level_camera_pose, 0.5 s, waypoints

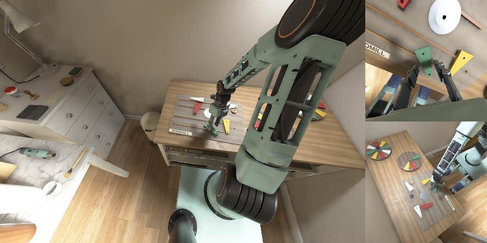R 194 661 396, -2 99 -14, 83 9 55, 50. Base. Camera 1507, 0 84 54, 100 0 0
R549665349498599486583509555050 B500500500

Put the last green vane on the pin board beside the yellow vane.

R548672349498599486583510555050
